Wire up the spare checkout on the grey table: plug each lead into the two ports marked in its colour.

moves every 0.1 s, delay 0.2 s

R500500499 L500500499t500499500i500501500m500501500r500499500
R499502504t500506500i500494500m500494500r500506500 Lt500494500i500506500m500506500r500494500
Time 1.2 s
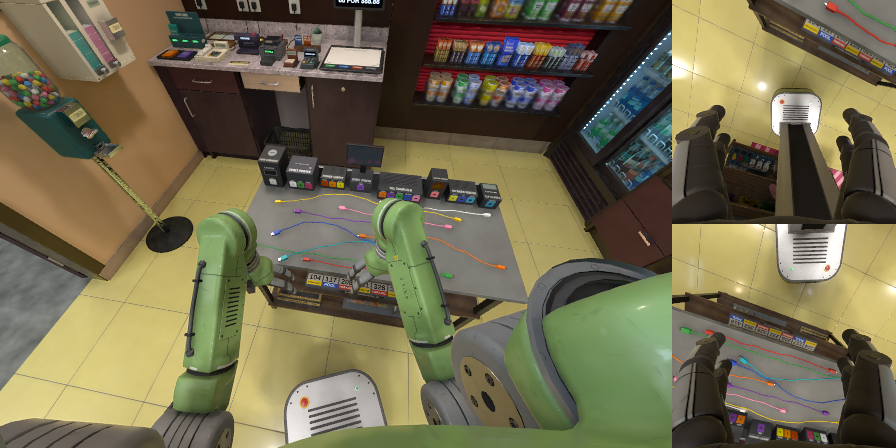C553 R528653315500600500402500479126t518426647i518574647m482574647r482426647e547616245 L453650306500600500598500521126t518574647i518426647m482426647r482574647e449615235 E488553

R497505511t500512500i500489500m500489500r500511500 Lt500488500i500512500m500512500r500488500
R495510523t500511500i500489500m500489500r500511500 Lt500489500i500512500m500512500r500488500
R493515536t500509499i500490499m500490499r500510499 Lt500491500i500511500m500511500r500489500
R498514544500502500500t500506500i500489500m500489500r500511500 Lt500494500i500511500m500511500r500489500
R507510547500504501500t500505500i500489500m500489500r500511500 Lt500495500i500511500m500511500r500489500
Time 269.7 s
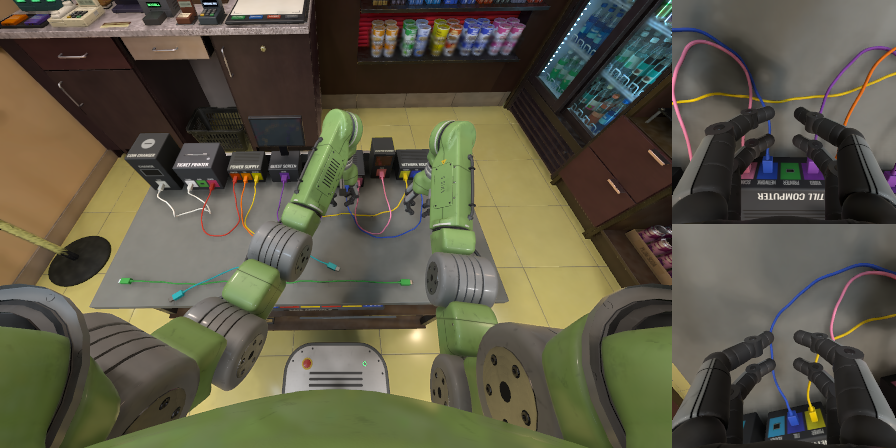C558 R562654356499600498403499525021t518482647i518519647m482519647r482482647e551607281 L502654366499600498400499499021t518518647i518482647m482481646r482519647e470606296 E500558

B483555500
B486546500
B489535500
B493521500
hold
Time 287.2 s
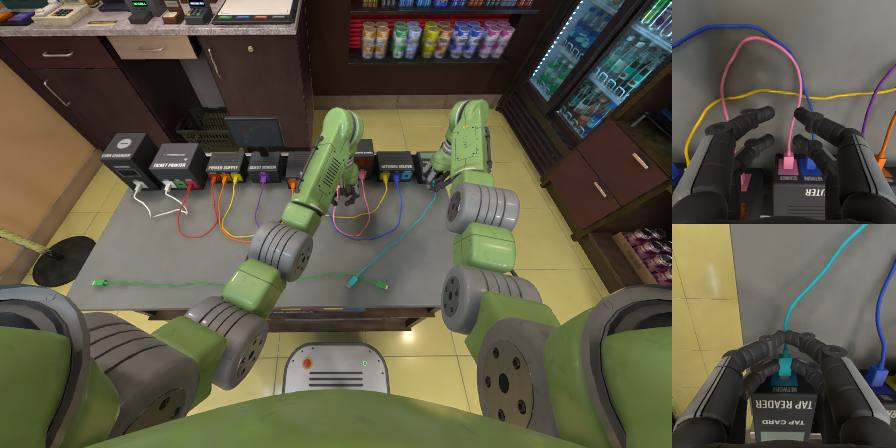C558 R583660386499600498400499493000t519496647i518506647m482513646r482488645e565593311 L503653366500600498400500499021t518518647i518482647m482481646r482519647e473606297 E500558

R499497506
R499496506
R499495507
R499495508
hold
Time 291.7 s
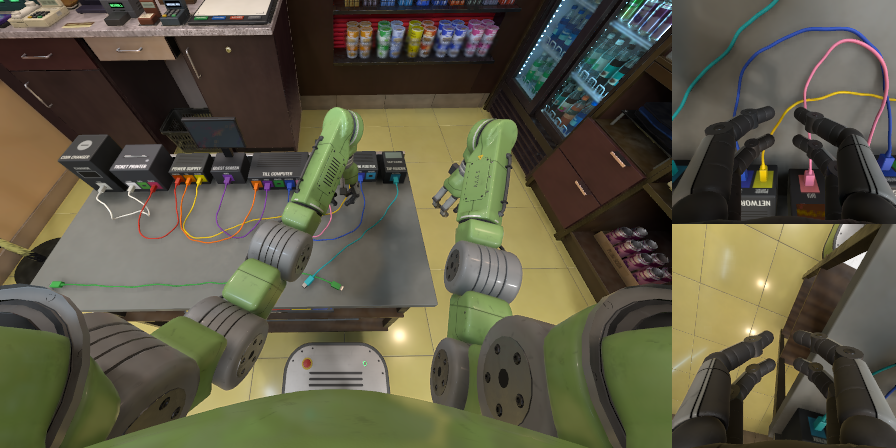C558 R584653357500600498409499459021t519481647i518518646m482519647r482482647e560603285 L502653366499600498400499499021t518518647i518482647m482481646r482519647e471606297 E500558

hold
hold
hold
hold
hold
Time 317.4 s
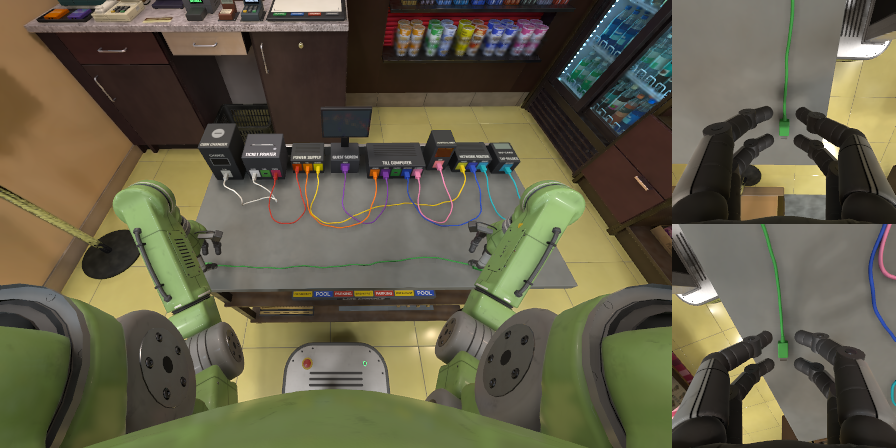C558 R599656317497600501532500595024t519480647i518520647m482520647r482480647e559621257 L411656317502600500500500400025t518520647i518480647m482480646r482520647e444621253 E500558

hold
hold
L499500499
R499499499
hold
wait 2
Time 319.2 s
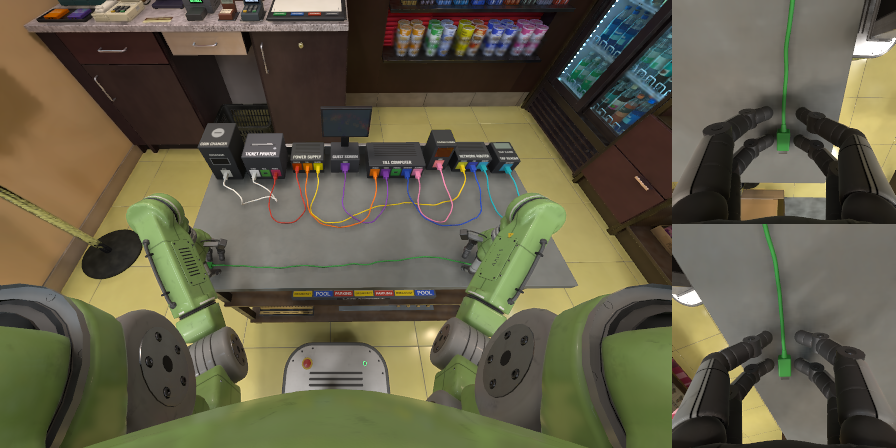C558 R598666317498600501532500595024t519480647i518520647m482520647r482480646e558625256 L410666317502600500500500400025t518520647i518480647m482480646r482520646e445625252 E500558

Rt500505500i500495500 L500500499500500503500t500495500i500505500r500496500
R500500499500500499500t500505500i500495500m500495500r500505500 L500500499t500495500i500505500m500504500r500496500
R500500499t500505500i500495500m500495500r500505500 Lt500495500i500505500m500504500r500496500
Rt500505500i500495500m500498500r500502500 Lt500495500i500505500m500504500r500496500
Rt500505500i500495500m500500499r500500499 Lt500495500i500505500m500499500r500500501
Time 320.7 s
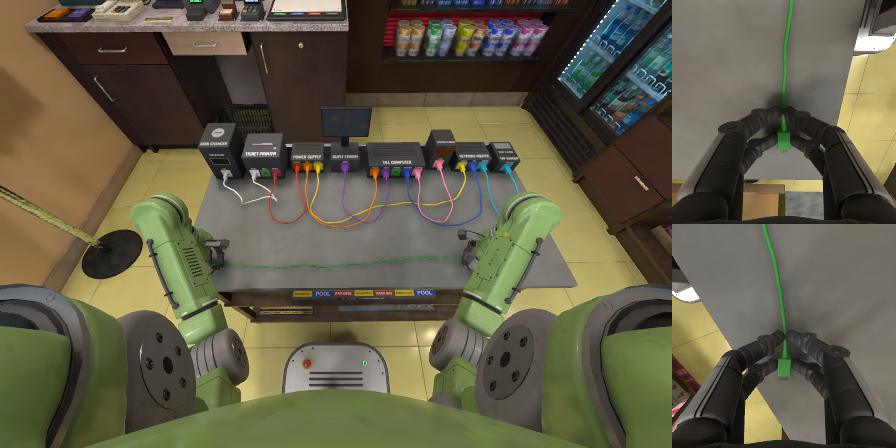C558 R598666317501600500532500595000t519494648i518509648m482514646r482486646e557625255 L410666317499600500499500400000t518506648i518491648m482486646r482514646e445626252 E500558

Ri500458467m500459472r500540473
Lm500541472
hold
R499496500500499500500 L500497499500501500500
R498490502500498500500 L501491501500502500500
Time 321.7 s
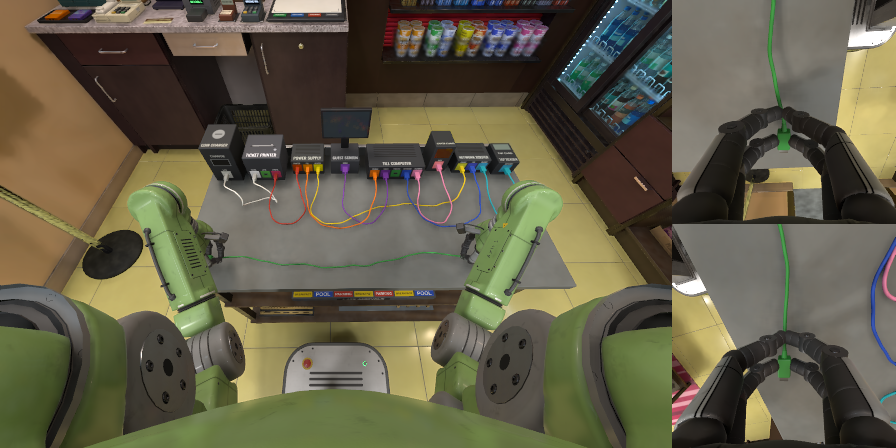C558 R595659321501600500521500598000t519497646i518506646m482513646r482487645e558623257 L412659320499600500491500400000t518504647i518491648m482488646r482513646e445622254 E500558

R482488523500481500500 L511488523500516500500
R483492523500481500500 L510491523501516500500
R483493523501481500500 L510493524501515500500
R483494523501481501500 L510495523501515500500
R483495523500481501500 L510495523500516499500
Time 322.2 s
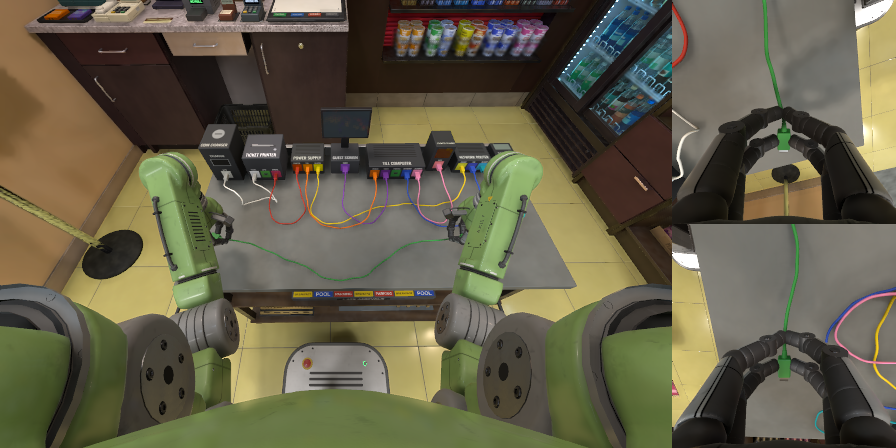C558 R586652333501600500488501599000t519497646i518506646m482513646r482487645e558616265 L418652333499600500463500407000t518504647i518492648m482488646r482513646e443615263 E500558

R483496523500481500500 L510495523500516499500
R483496524501481500500 L509495524501516500500
R484496524501481500500 L509496524501515500500
R484496523501481500500 L510497524501515500500
R484496523501481500500 L510497524501515500500
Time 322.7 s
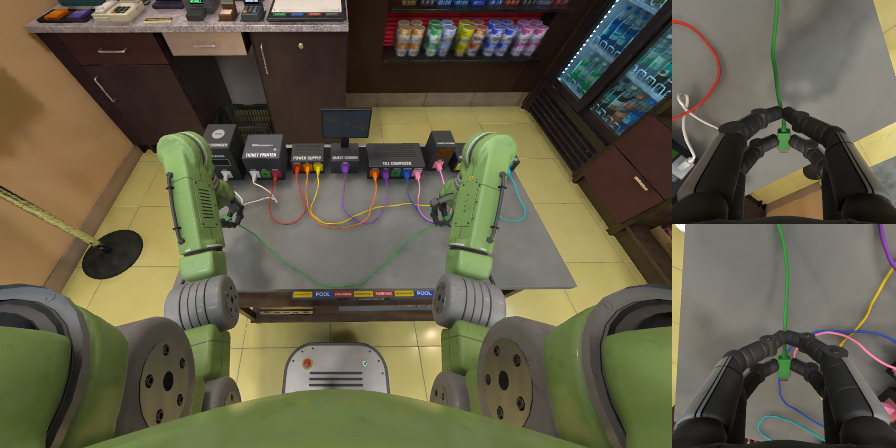C558 R577650345501600500455500589000t519497646i518506646m482513646r482487645e558613274 L423650345499600500439500421000t518504647i518492648m482488646r482513646e442611273 E500558

R484497523501481500500 L509497523501516500500
R485497523500481500500 L509497523500516500500
R485497524500481500500 L509498524500515500500
R485498524501481501500 L509498524501515500500
R484499524501481501500 L509498524501516500500
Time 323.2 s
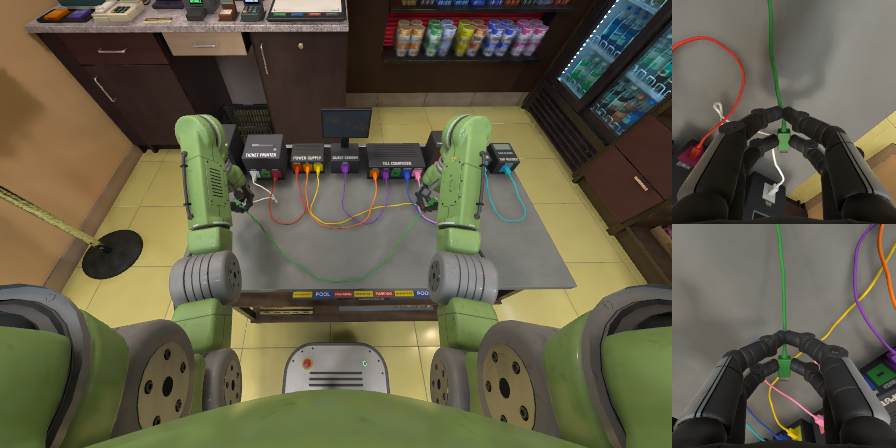C558 R569649358501600500427501568000t519497646i518506646m482513646r482487645e556609284 L428649358499600500419499441000t518504647i518492648m482488646r482513646e442608284 E500558

R485498524501481500500 L509498524501516500500
R485499524501481500500 L509499524501515500500i500545465
R485501524501481500500 L508501524501515500500
R485503524501481500500 L508503524501516500500
R486506525501481500500 L509507525501516500500e502489522
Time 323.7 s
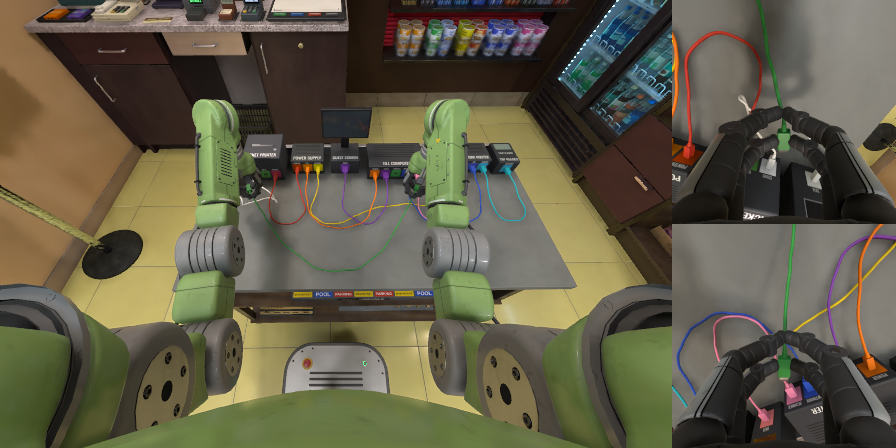C558 R561649371500600500408500539000t519497646i518506646m482513646r482487645e554605295 L432649371499600501406500466000t518504647i518492648m482488646r482513646e443604295 E500558

R487512524501482500500 L508512524501515500500
R488519522501483500500 L507518522501514500500
R491522518501485500500 L505522518501512500500
R495518511501489501500 L503519511501509500500
R499511505501494501500 L501511505501505500500
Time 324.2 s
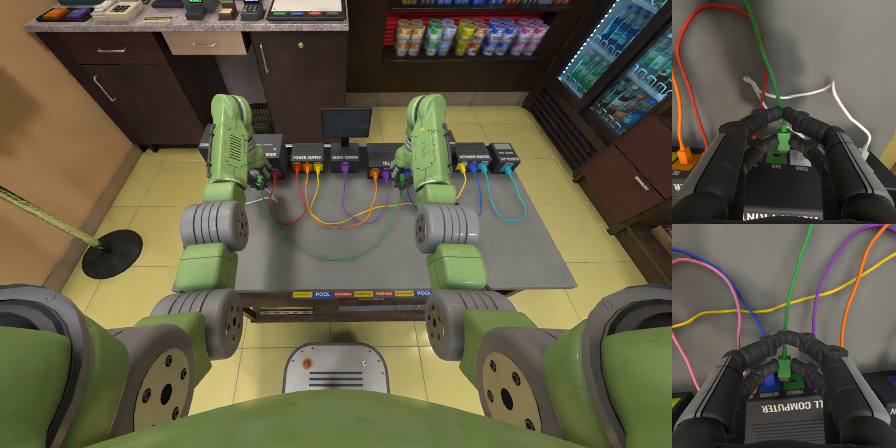C558 R554655384500600500400500508000t519497646i518506646m482513646r482487645e551601306 L436655384500600501400500492000t518504647i518492647m482488646r482513646e444599305 E500558

R501505500501498500500 L500504500
R501502499 L500502498
hold
hold
hold
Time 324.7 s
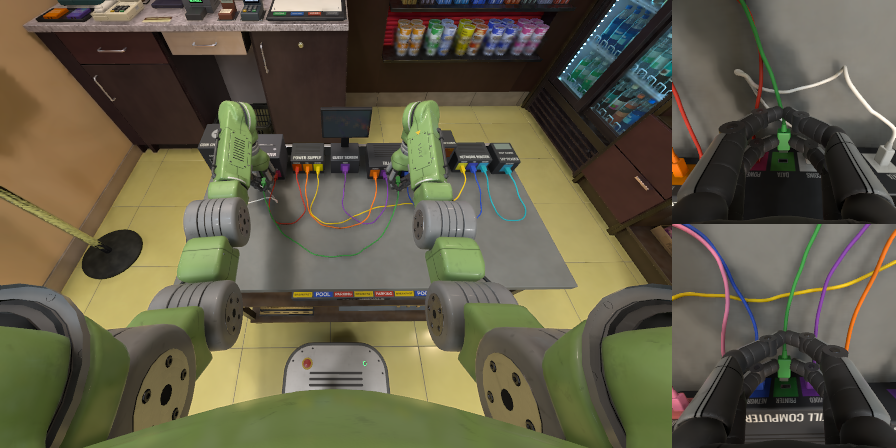C558 R553660387500600501400500500000t519497646i518506646m482513646r482487645e551602308 L437660387500600501400500499000t518504647i518492647m482488646r482513646e444600308 E500558

R500499499
L500499499
hold
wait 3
R500500502498497500500 L500500501502501499500
R500499504496495500500 L500500503504502499500
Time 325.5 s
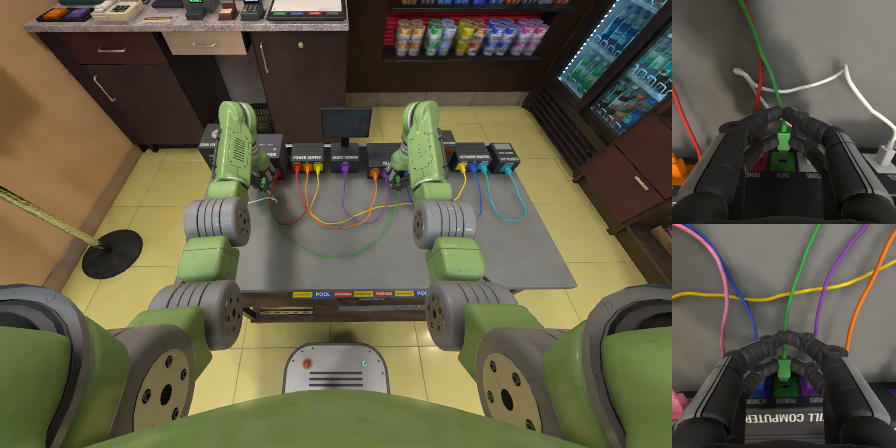C558 R553660387500600501400500500000t519497646i518506646m482513646r482487645e551602308 L437660387500600501400500499000t518504647i518492647m482488646r482513646e444600308 E500558

R500498505496496499500 L500500505504502500500
R501499505498497499500 L500500505
R501499504499499500500 L500499505
R501499503 L500499503
R500499503 L500498504501500500500
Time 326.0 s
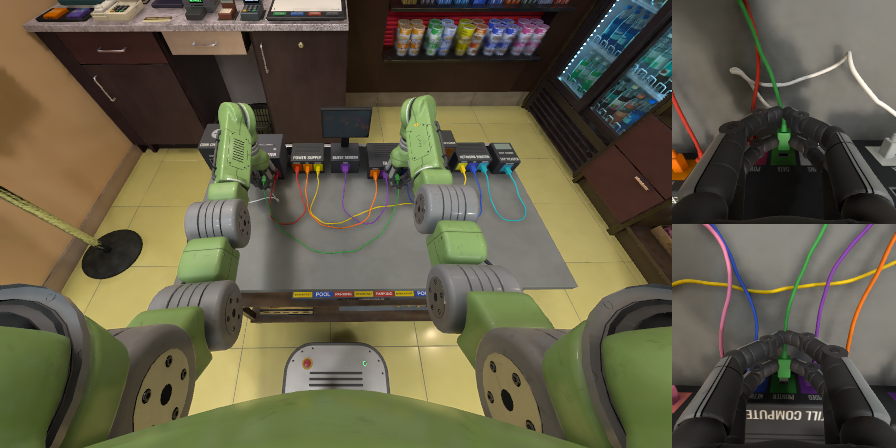C558 R554660389501600496400500494000t519497646i518506646m482513646r482487645e551596314 L437661389500600506400500501000t518504647i518492647m482488646r482513646e444601308 E500558

R499499503 L500499503t500469478i500541467
R499498503 L500499504
R500498504 L500499505
R500498506 L500498506i500542467
R500498507 L500498507
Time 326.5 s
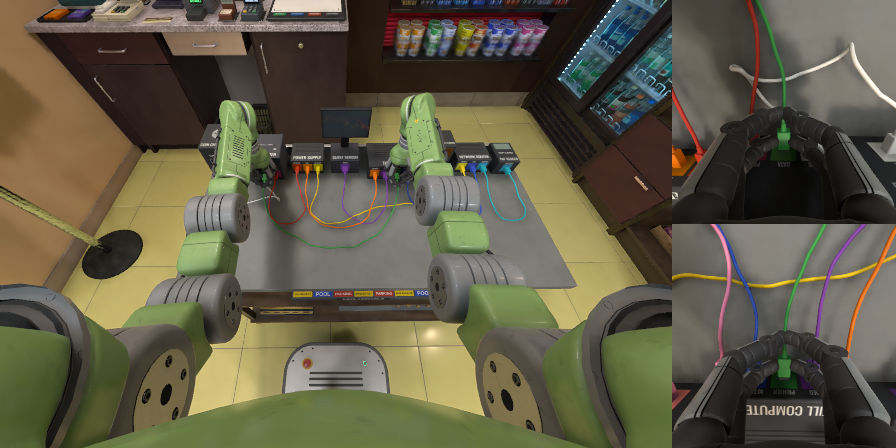C558 R553660392500600496400500494000t519497646i518506646m482513646r482487645e551593317 L437661392500600506400500501000t518503647i518494646m482488646r482513646e444599311 E500558

R500498507 L500498507
R500497507 L500498507
R500497507 L500498508
R500497508 L500497509
R500496510 L500497511
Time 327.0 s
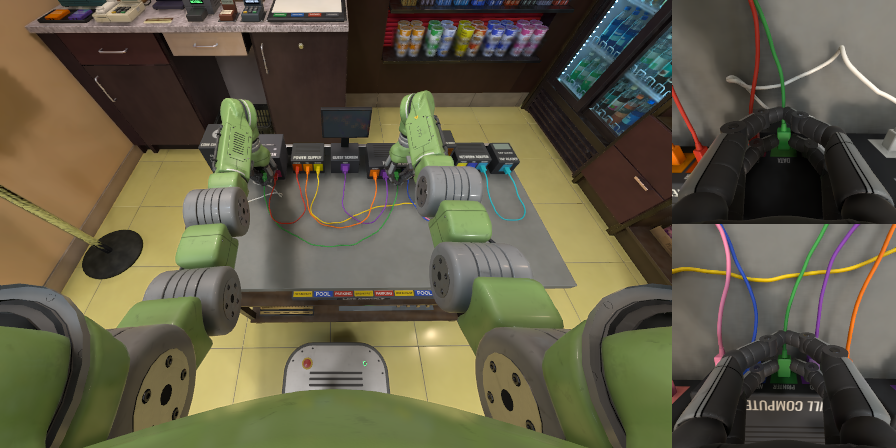C558 R553660394500600495400500494000t519497646i518506646m482513646r482487645e551590321 L437660394500600505400500501000t518503647i518494646m482488646r482513646e443597314 E500558

R500496511 L499497512
hold
L500497511
R500496510
L500497510502501500500
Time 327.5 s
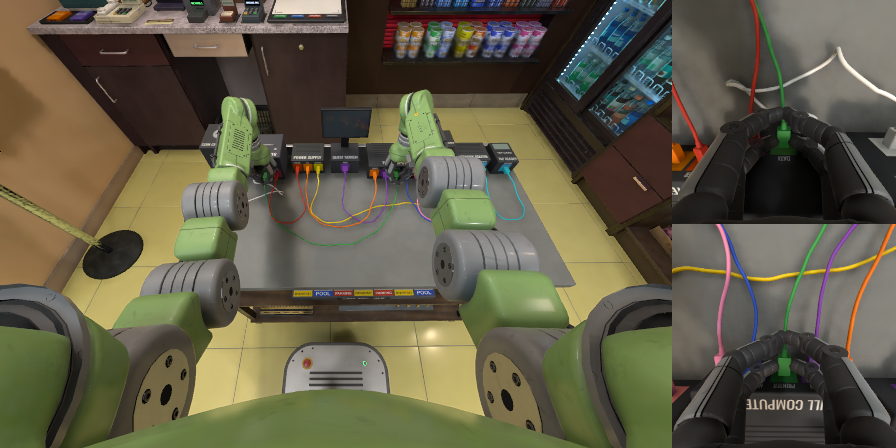C558 R553660396500600494400500495000t519497646i518506646m482513646r482487645e551587325 L437660396500600505400500501000t518503647i518494647m482488646r482513646e443595318 E500558

hold
hold
R500497506 L500498507
R500498503 L500498503
R500499499 L500498499
R500499496 L500499496
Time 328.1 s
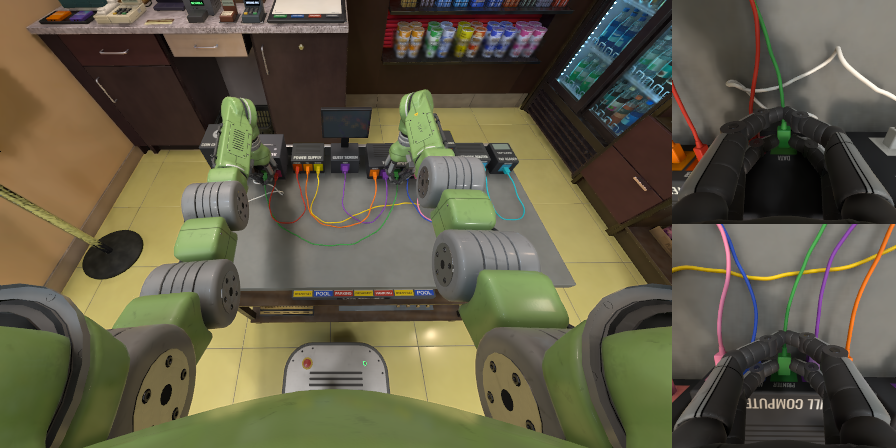C558 R553660396500600495400500495000t519497646i518506646m482513646r482487645e551587324 L437660396501600505400501501000t519503647i518494647m482488646r482513646e443596317 E500558

R500499496 L500499496
hold
hold
hold
hold
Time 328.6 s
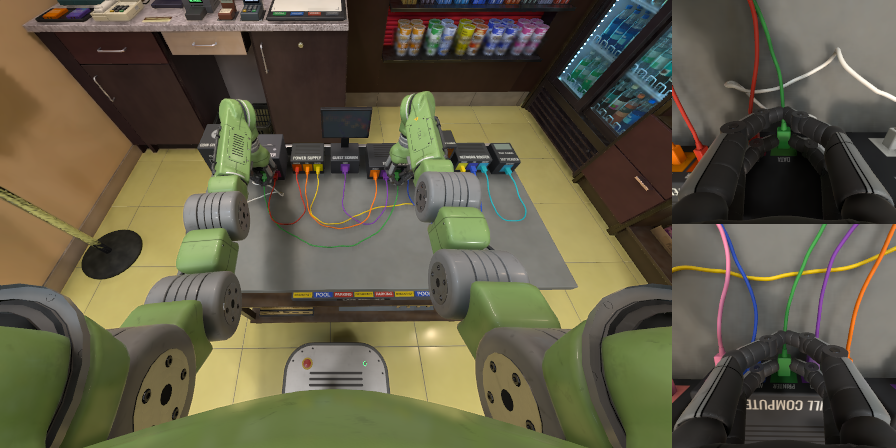C558 R553660393500600496400500494000t519497646i518506646m482513646r482487645e551592317 L437660392500600506400500501000t518503647i518494646m482488646r482513646e444599311 E500558

R500499496
R500498494
hold
hold
hold
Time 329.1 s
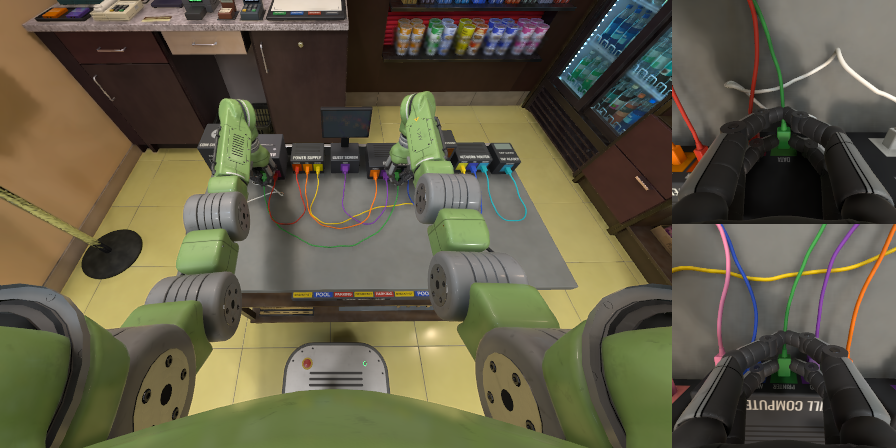C558 R553660392500600496400500494000t519497646i518506646m482513646r482487645e551593316 L437660392500600506400500501000t518503647i518494646m482488646r482513646e443599310 E500558

R500498497t500525482i500463472m500464476r500536477 L500498499t500474482i500537473m500537477r500463477
R500498499t500509493i500482488m500480490r500520490 L500498501t500490492i500518488m500520490r500479490
Rt500490499i500505498m500499499r500501499 Lt500509499i500495498m500501499r500499499
R500497498t500485501i500513500m500506501r500494501 L500498500t500515500i500487500m500494501r500505501
R500497497i500515502m500506501r500494501 L500497498t500516501i500485501m500494500r500506500
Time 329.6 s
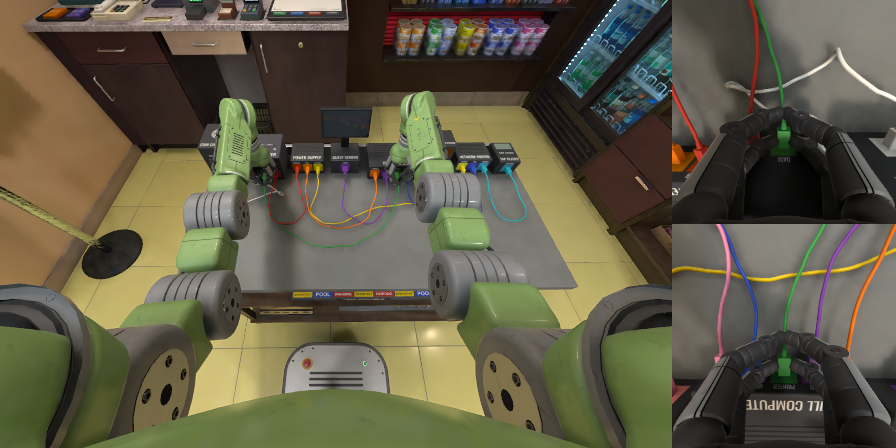C558 R554660393500600496400500494000t519496646i518506646m482513646r482487646e551592317 L437660393500600506400500501000t519504646i518494646m482487646r482513646e443598311 E500558

R500496496i500510502m500506501r500495501 L500496497t500510501i500489502m500494500r500505500
R500494494r500498500 L500494495i500496501m500498500r500502500
R500491492 L500491492
R500484486m500500499r500501500 L500484485t500499500i500501500
R500477477m500499500 L500477476499500500500
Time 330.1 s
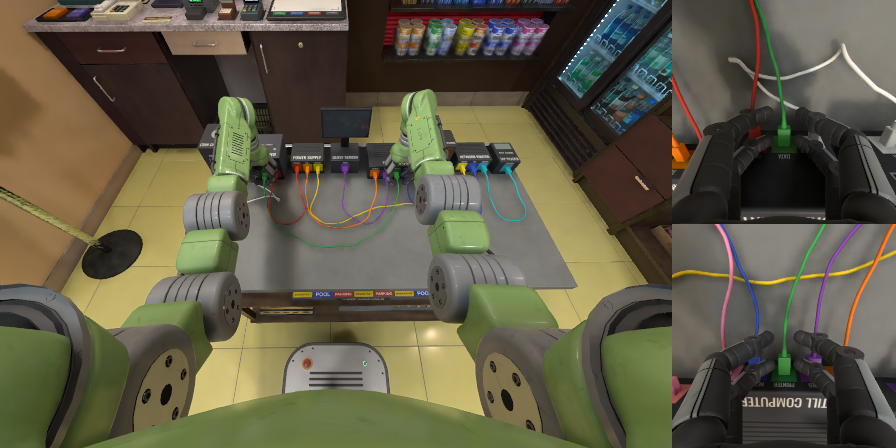C558 R554658392500600496400500494021t519482647i518519646m482520647r482481646e551593316 L437658392500600506400500502024t519520646i518480647m482480646r482519646e443598311 E500558

R500472467m500498500 L500472466498500500500
R501471459501500500500 L501471459497500500500t500499500
R501473454m500499500 L501473454496500500500
R501476452 L501476452496500500500
R500480452499500500500 L501480452496500500500
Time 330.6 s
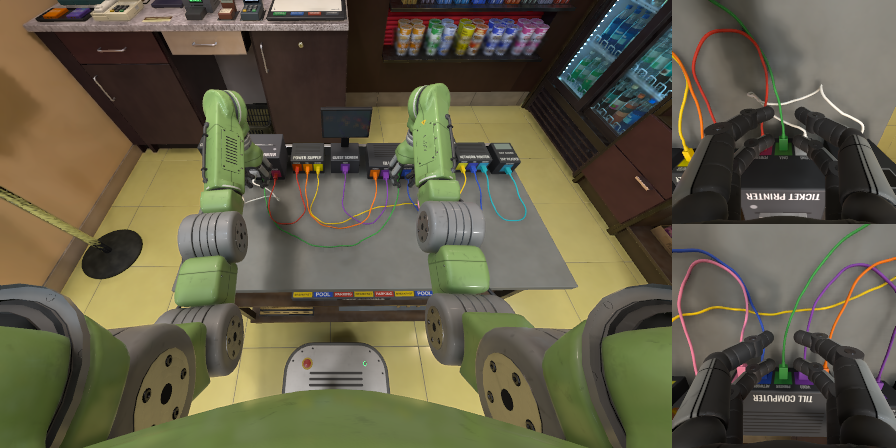C558 R554646377500600498400500494021t519481647i518519646m482519647r482482647e551597304 L437646377500600505400500501022t519519646i518481647m482481646r482519646e444600300 E500558

R500483454 L501483454496500500500
R501488463499500500500 L500487463496500500500
R501492474 L500492474
R500497487 L500497487497500500500
hold
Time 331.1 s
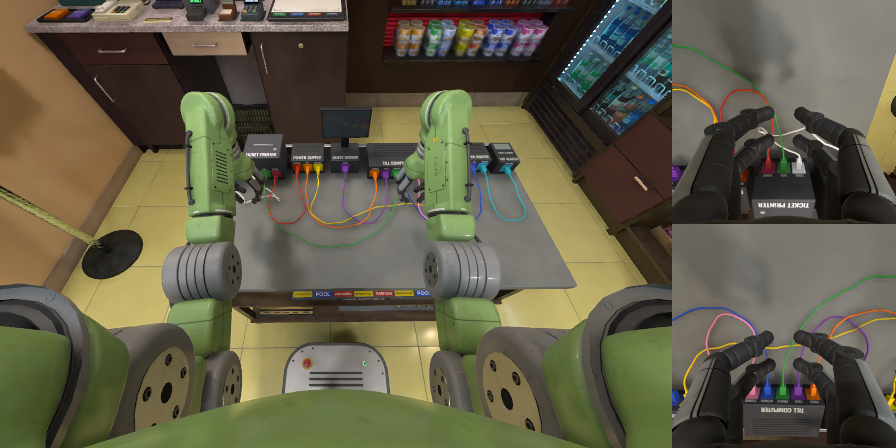C558 R554637356500600499400500494021t519481647i518519646m482519647r482482647e551598285 L437637356500600500400500501021t519519646i518481647m482481646r482519646e445598284 E500558

hold
L500500499
hold
hold
L500499497
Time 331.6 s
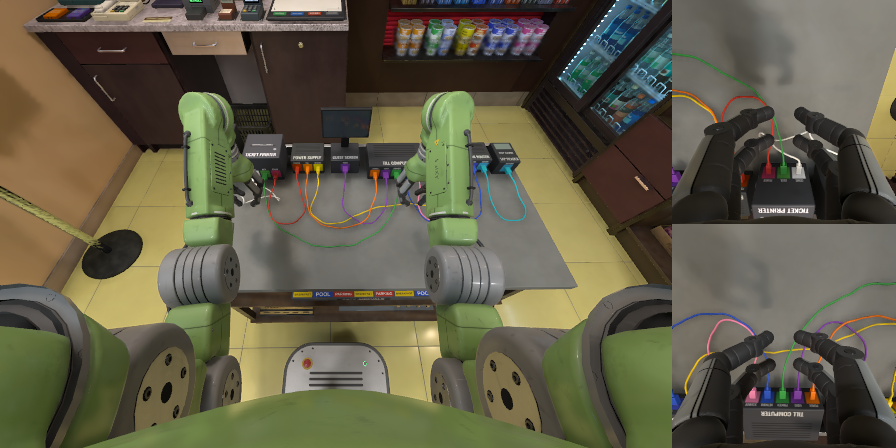C558 R554637354500600498400500494021t519481647i518519646m482519647r482482647e550597281 L437637354500600498400500501021t519519646i518481647m482481646r482519646e445596281 E500558

L500499497
R501500500
hold
hold
R500499499
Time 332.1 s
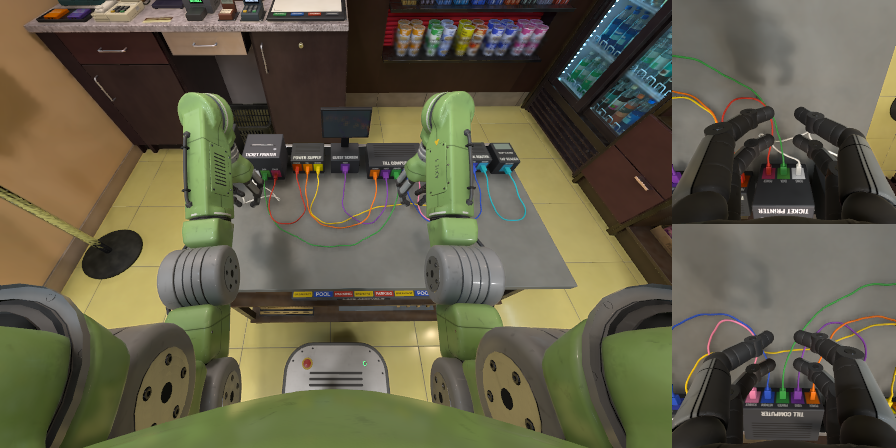C558 R554637354500600498400500494021t519481647i518519646m482519647r482482647e551597282 L437637353500600498400500501021t519519646i518481647m482481646r482519646e445596281 E500558

hold
hold
hold
hold
R500499499
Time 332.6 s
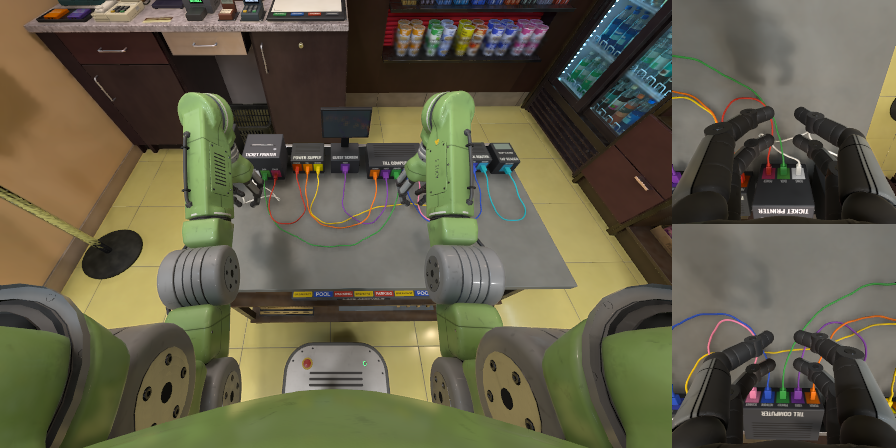C558 R554637354500600498400500494021t519481647i518519646m482519647r482482647e551597282 L437637353500600498400500501021t519519646i518481647m482481646r482519646e445596281 E500558

hold
hold
hold
hold
hold
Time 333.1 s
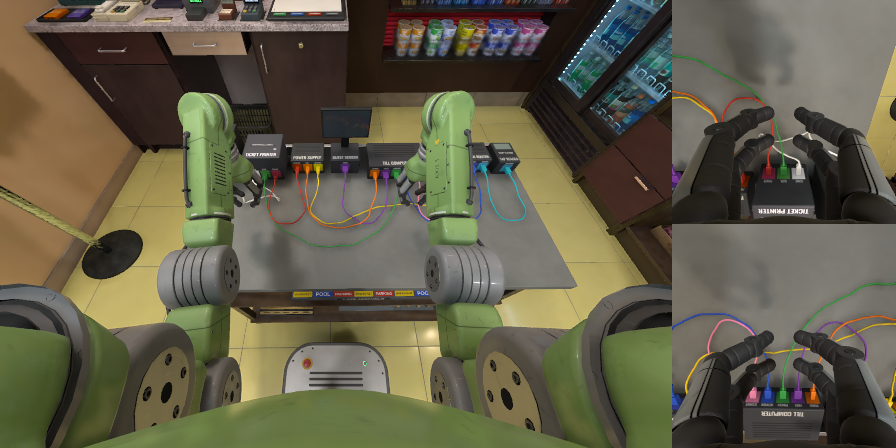C558 R554637354500600498400500494021t519481647i518519646m482519647r482482647e551597282 L437637353500600498400500501021t519519646i518481647m482481646r482519646e445596281 E500558

done
